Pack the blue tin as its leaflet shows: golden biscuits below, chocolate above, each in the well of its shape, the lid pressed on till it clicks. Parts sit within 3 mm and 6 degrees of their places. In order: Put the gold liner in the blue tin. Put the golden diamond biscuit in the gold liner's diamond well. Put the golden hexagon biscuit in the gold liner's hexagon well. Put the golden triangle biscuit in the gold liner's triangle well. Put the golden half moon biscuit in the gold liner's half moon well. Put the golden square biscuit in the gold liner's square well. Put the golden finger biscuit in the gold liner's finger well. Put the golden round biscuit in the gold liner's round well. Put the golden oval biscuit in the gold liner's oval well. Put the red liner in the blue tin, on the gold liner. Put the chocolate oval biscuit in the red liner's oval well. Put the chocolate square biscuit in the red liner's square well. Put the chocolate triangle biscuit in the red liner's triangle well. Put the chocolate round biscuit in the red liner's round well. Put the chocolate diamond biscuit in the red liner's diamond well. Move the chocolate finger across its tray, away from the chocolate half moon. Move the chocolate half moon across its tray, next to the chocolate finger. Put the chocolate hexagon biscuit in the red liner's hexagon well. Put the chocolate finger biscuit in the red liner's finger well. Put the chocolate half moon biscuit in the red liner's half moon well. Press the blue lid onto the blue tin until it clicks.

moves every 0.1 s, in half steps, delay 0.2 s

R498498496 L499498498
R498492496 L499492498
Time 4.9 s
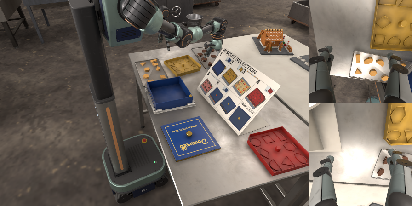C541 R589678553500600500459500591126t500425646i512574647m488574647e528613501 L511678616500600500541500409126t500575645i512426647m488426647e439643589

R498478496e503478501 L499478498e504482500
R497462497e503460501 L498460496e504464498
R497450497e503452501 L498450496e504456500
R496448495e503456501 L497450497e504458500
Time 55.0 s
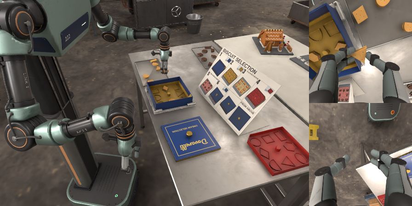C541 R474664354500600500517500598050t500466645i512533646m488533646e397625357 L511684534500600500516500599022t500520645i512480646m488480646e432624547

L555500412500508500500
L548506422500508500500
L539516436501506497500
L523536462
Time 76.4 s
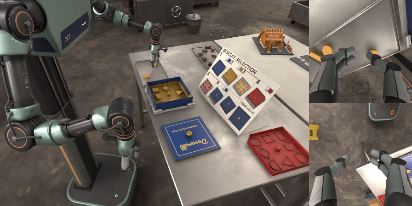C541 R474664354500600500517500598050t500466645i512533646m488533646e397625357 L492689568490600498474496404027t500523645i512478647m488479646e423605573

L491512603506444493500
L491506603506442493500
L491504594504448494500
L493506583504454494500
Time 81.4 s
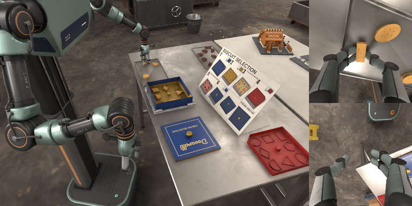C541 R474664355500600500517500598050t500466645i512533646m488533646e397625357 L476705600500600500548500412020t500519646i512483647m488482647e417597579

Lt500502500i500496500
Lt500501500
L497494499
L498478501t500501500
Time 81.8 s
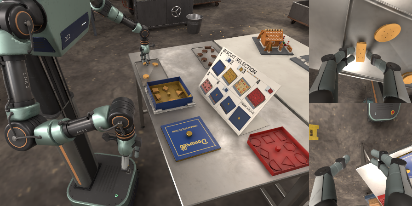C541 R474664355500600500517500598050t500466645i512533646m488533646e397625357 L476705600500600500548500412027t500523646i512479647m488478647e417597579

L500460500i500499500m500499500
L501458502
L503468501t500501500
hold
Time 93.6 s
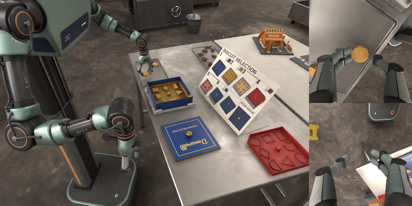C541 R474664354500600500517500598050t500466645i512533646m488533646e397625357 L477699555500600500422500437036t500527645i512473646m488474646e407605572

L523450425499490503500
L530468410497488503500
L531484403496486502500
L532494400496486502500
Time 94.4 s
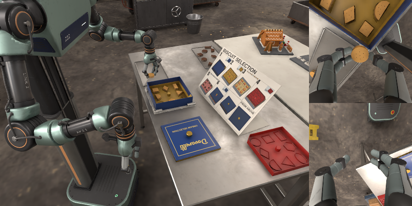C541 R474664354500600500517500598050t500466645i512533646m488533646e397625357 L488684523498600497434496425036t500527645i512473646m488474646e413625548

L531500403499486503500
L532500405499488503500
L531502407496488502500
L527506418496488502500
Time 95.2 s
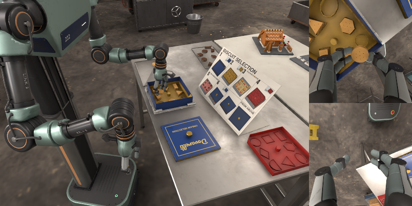C541 R474664354500600500517500598050t500466645i512533646m488533646e397625357 L502686483495600493449491414036t500527645i512473646m488474646e426633501

L499538503
L500520504
L499504503
hold
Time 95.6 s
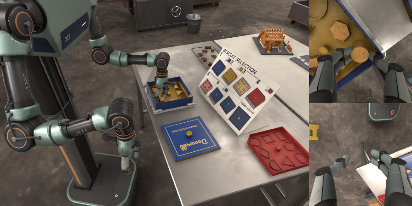C541 R474664354500600500517500598050t500466645i512533646m488533646e397625357 L502696480495600493450492414036t500527645i512473646m488474646e427633499

hold
L498510501497498499500
L498522501496498500500
L497522503496500502500
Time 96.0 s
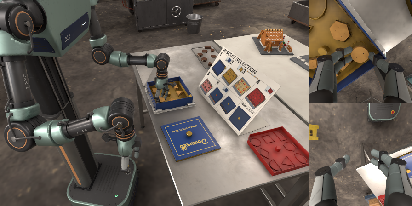C541 R474664354500600500517500598050t500466645i512533646m488533646e397625357 L502697480495600493450492414036t500527645i512473646m488474646e427633500

L499516503
L499510503
L498504501t500497500i500503500m500502500
Lt500499500i500501500m500500501
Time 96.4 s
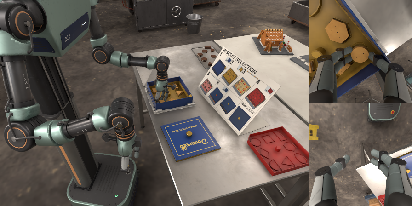C541 R474664354500600500517500598050t500466645i512533646m488533646e397625357 L502702481495599491451490414036t500527645i512473646m488474646e428633501

Lt500501500i500499500m500498501
Lt500502500i500497500m500497501
hold
hold
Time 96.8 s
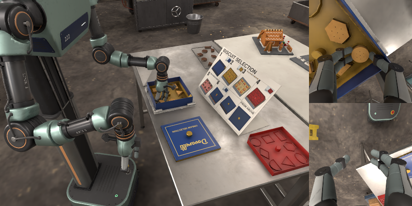C541 R474664354500600500517500598050t500466645i512533646m488533646e397625357 L502702481495600491451490413037t500528645i512473646m488474645e428633501

Lt500502500i500497500m500494501
L498500501t500503500m500493501
L499492503t500503499m500492501
L499470503
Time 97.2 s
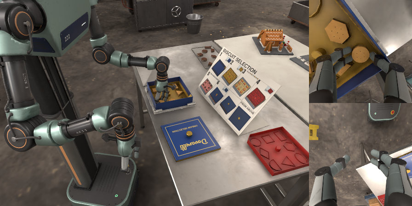C541 R474664354500600500517500598050t500466645i512533646m488533646e397625357 L502702481495599491451490413040t500530645i512470646m488474645e428633501

L499446503m500499500
L496428506t500501500i500499500
L494424518t500501501
L495446550502502499500i500499500
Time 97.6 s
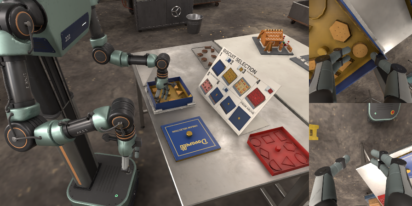C541 R474664354500600500517500598050t500466645i512533646m488533646e397625357 L503696481495599491451490414048t500533644i512469646m488467646e427633501

L493472583t500497501i500504500m500503500
L490490602502502499500t500496500m500504500
L491494610502502499500t500499500i500500501m500500501
L490498608502502499500t500497500i500502500m500503500
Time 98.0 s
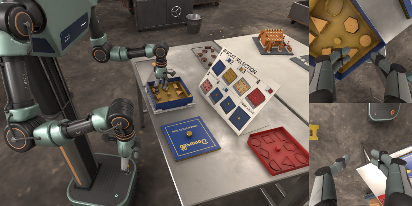C541 R474664354500600500517500598050t500466645i512533646m488533646e397625357 L502684490496600492450491414048t500533645i512469646m488468646e426634509

L488500607502504499500t500498500m500502500
L488500607502504499500t500497499i500503499
L490498606502502499500t500500501i500501500m500500501
L490498608504502498500t500500501m500501500
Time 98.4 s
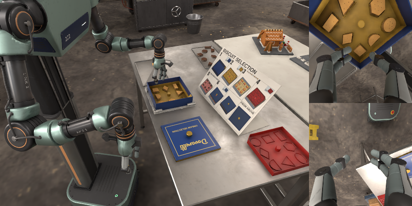C541 R474664354500600500517500598050t500466645i512533646m488533646e397625357 L500684514496600493448493415041t500530645i512471647m488471646e424630534

L491500603
L490502606501504497500
L490506606503504497500
L489512604t500500499
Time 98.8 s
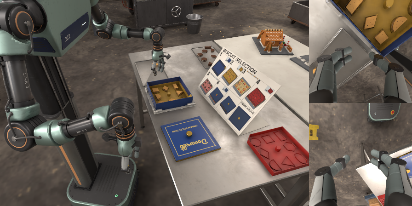C541 R474664354500600500517500598050t500466645i512533646m488533646e397625357 L498684537497600495447494416040t500529646i512472646m488472647e423619557

L489518604502502499500
L490524602504504498500
L489526600
L489524600503502497500
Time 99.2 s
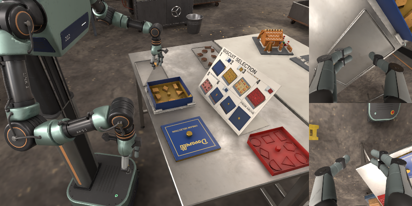C541 R474664355500600500517500598050t500466645i512533646m488533646e397625357 L496687560498600497445496417039t500529645i512472646m488472647e422606572

L489520600503502497500
L490516591504502498500
L490514580504502498500
L492516555502502499500
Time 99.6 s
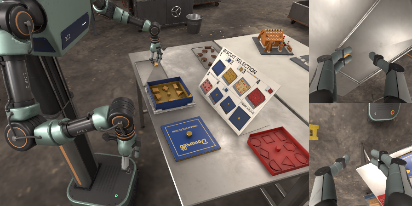C541 R474664355500600500517500598050t500466645i512533646m488533646e397625357 L494693582499600498443498418040t500529645i512472646m488472647e423600577

L494516533502502499500
L496510512
hold
L497498499
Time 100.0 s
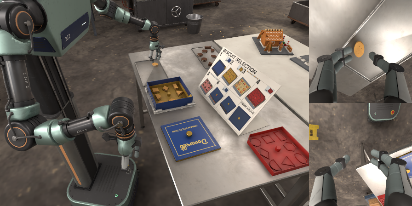C541 R474664355500600500517500598050t500466645i512533646m488533646e397625357 L493697595500600499442499419040t500529645i512472646m488472647e426601576

hold
hold
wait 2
L498496496
hold
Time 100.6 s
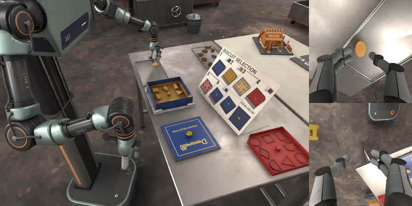C541 R474664355500600500517500598050t500466645i512533646m488533646e397625357 L493697596500600500441500419040t500529645i512472646m488472647e426601575

hold
L497498499
hold
L497508499
L497524499
L497532499
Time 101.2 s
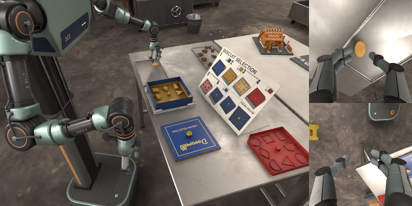C541 R474664355500600500517500598050t500466645i512533646m488533646e397625357 L493697595500600500441500419040t500529645i512472646m488472647e425601576

L497528499
L498520501
L499512498
L497504499
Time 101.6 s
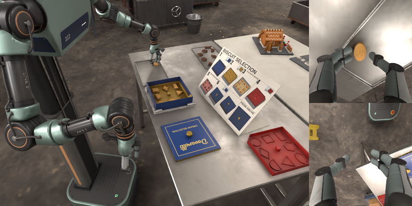C541 R474664355500600500517500598050t500466645i512533646m488533646e397625357 L493703595500600500442500419040t500529645i512472646m488472647e428606572

L497500499
hold
Lt500497500i500504500m500504500
Lt500489500i500510500m500510500
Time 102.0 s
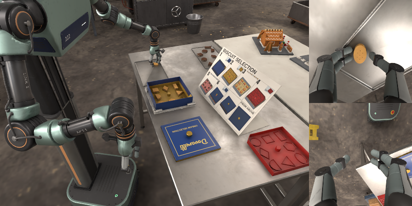C541 R474664355500600500517500598050t500466645i512533646m488533646e397625357 L493705595500600500441500419039t500529645i512472646m488472646e428607570

Lt500497500i500502500m500502500
Lt500495499i500504499m500504499
Lt500496499i500504499m500504499
Lt500495499i500505499m500505499
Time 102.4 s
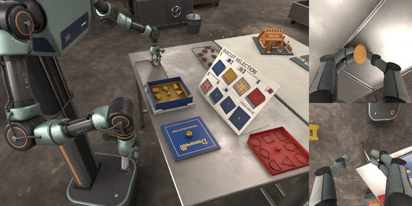C541 R474664355500600500517500598050t500466645i512533646m488533646e397625357 L493705595500600500441500419029t500524645i512477646m488477646e428607570

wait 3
L498496501
L498488501
L499466498
L502448488499502498500
L512448460498506496500
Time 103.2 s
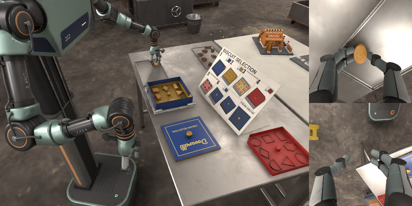C541 R474664355500600500517500598050t500466645i512533646m488533646e397625357 L493704595500600500441500419027t500523645i512479646m488479646e428606571

L522456433498512496500
L529466414498516494500
L534470404499518492500
L534472404499518492500
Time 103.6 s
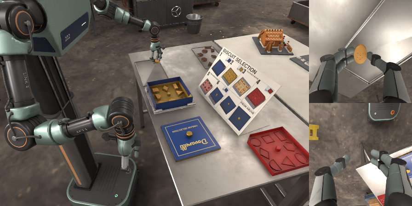C541 R474664355500600500517500598050t500466645i512533646m488533646e397625357 L496694588502600500438501422027t500523645i512479646m488479646e424601576

L536470403499518492500
L534472404499518492500
L532474405499516492500
L533480402499518492500
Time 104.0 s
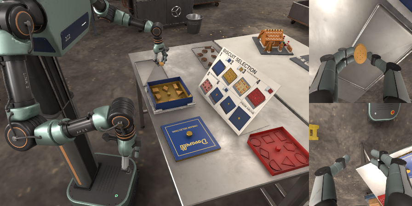C541 R474664355500600500517500598050t500466645i512533646m488533646e397625357 L504688566508600498428505431027t500523645i512479646m488479646e424605572

L535486401499518492500
L535492401499518492500
L535496401501518491500
L536498399501518491500
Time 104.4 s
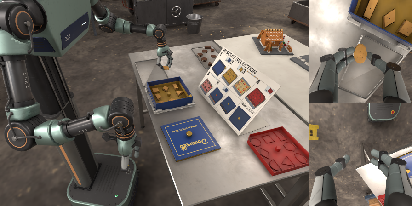C541 R474664355500600500517500598050t500466645i512533646m488533646e397625357 L512684545514599496420509441027t500523645i512479646m488479646e426616561

L535498401501518491500
L533498402502518490500
L534498399502518490500
L535498401502518490500
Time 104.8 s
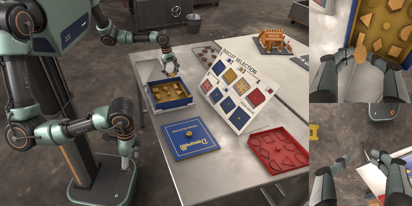C541 R474664354500600500517500598050t500466645i512533646m488533646e397625357 L520684524519598495413514453027t500523645i512479646m488479646e431627541

L536500403502518490500
L531504412501516493500
L524512423501514493500
L516532450501508493500
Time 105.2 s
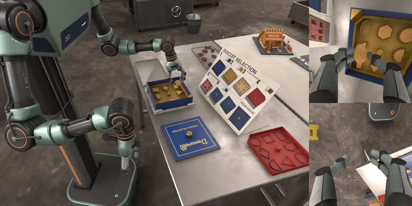C541 R474664354500600500517500598050t500466645i512533646m488533646e397625357 L529684502525597494409521465027t500523645i512479646m488479646e435632519

L509548475500504496500
L502550490
L497540499
L497520503
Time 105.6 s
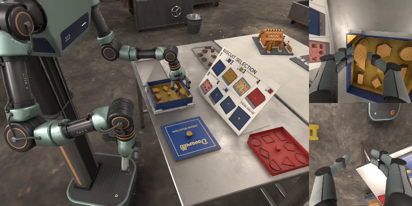C541 R474664354500600500517500598050t500466645i512533646m488533646e397625357 L533691490528596493407525472027t500523645i512479646m488479646e438631508

L499506503500500500500
L498500501
hold
hold
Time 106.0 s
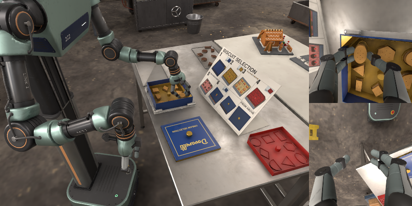C541 R474664354500600500517500598050t500466645i512533646m488533646e397625357 L533696489528596493407525472027t500523645i512479646m488479646e439631507

L498508501501500497500
L500518500505500496500
L498520501
L500514500
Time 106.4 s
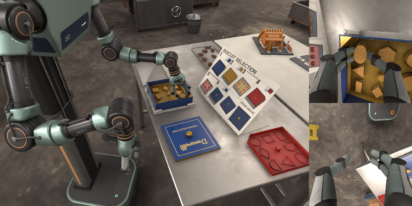C541 R474664354500600500517500598050t500466645i512533646m488533646e397625357 L533698489529595493407526473027t500523645i512479646m488479646e438631507

L499508503
L499504503i500502500m500502500
Lt500499500i500501500m500501500
Lt500501500i500499500m500499500
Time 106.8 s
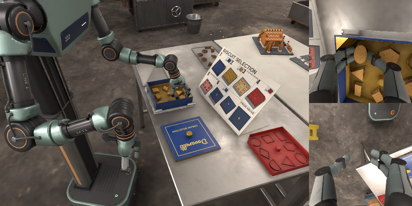C541 R474664354500600500517500598050t500466645i512533646m488533646e397625357 L533701489530595495408527473027t500523645i512479646m488479646e439631506

Lt500503500i500498500m500498500
Lt500503500i500497500m500497500
hold
hold
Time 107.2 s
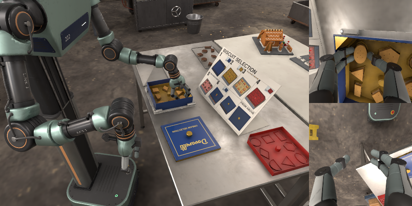C541 R474664354500600500517500598050t500466645i512533646m488533646e397625357 L533701489530595495408527473030t500525645i512477646m488477646e439631506

Li500499500
Lt500503500i500497500m500496500
L498494501m500495500
L496488502i500497500m500495500
L496466502m500495500
L496444502
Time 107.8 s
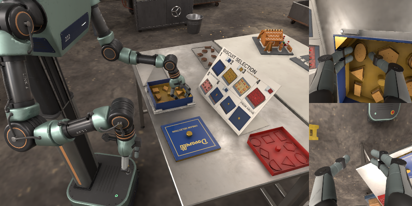C541 R474664354500600500517500598050t500466645i512533646m488533646e397625357 L533701489530595495408528473038t500528645i512473646m488474646e439631506

L490432502503508501500m500499500
L480432504508518503500t500505500i500495500m500497500
L464452508511538506500t500509500i500491500m500493500
L448476511515554511500
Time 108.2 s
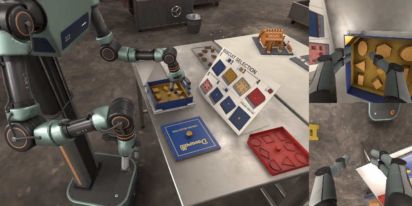C541 R474664354500600500517500598050t500466645i512533646m488533646e397625357 L532689489529595495407528477041t500529645i512472647m488470646e436632506

L441490514518560512500i500494500
L443494513515562511500
L442498511514564512500t500501500
L440500512514566514500
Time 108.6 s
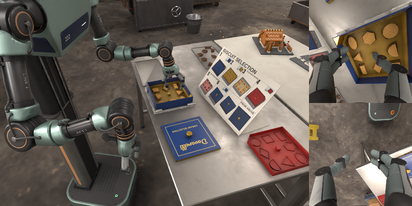C541 R474664354500600500517500598050t500466645i512533646m488533646e397625357 L521684492521598496404521518057t500537645i512464647m488464646e431633507

L440500512512566514500
L440500512510564513500
L439504514508564514500
L444512512505562513500
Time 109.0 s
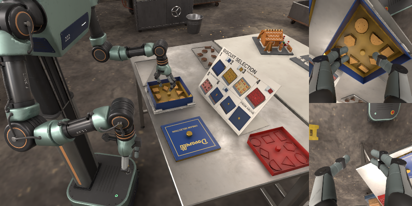C541 R474664354500600500517500598050t500466645i512533646m488533646e397625357 L508684494510600498423509564058t500538645i512463647m488463646e425634508

L456530509505548511500
L473546507503528507500
L486548504500514504500
L496540502
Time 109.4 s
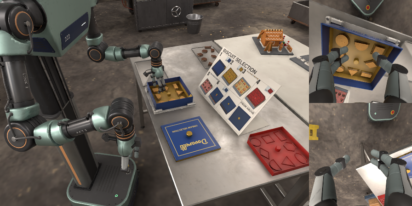C541 R474664354500600500517500598050t500466645i512533646m488533646e397625357 L497689496501600500454500589058t500538645i512463647m488463646e419634510

L498522501
L498506501
hold
hold
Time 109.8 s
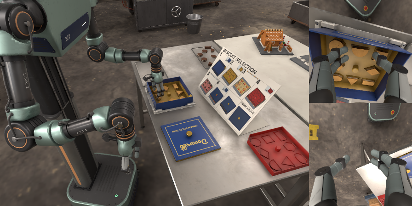C541 R474664354500600500517500598050t500466645i512533646m488533646e397625357 L496696496499600500457500590058t500538645i512463647m488463646e418634510

hold
hold
L499498503
hold
L499498503
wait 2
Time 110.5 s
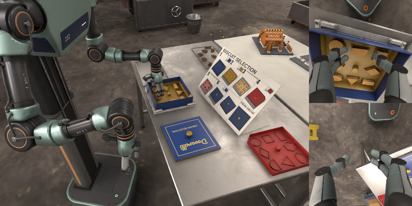C541 R474664354500600500517500598050t500466645i512533646m488533646e397625357 L496696496499600500457500590058t500538645i512463647m488463646e418634510

L499514503498502494500
L501528502494502490500
L499530503494502492500
L499522503
L498516501
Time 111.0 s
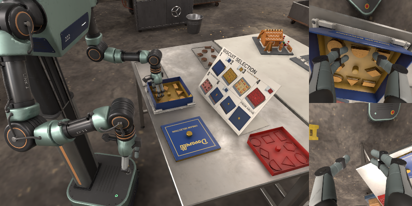C541 R474664354500600500517500598050t500466645i512533646m488533646e397625357 L497699496503600498458503591058t500538645i512463647m488463646e417634512

L498510501
hold
hold
Lt500496500i500504500m500504500
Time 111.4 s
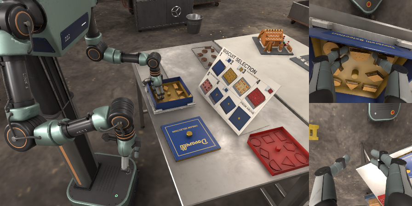C541 R474664354500600500517500598050t500466645i512533646m488533646e397625357 L497703497505600497458505591057t500538645i512463647m488463646e416634512

Lt500488500i500512500m500512500
Li500512500
Lt500496500i500504500m500503500
Lt500499499i500501499m500498500
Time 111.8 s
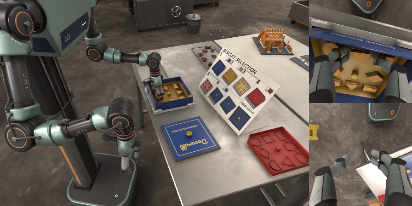C541 R474664354500600500517500598050t500466645i512533646m488533646e397625357 L497703497505600497458505591050t500534645i512467647m488467646e416634512

Lt500497499i500502499m500498500
Lm500500499
Lt500493499i500505499m500504499
hold
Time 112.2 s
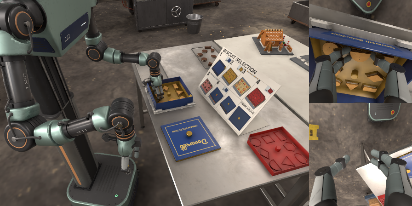C541 R474664354500600500517500598050t500466645i512533646m488533646e397625357 L497703497505600497458505591045t500532645i512469646m488470646e416634512

L500496500
L500492500i500506500
L498484501501504502500
L496478500504508505500i500506499
L497476499505510507500
